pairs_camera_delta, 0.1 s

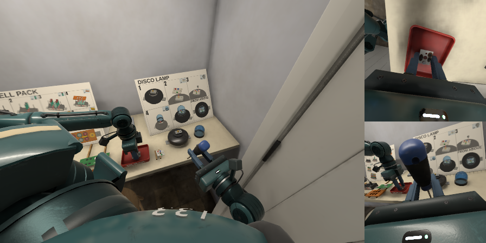R 45 103 430, -54 -54 65, 84 -34 41, 27. L -213 147 557, 0 77 64, -31 -61 73, 30. Base. Head 33 40. Camera 495, 0 -77 -64

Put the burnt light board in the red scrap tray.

R: position x=+0 y=+0 z=+0 grip=-27 | L: position x=+0 y=+7 z=+5 rotation rx=+0.1 ry=+0.1 rz=-0.1 grip=-5 | base forward=+0 left=+0 turn_left=+0.0
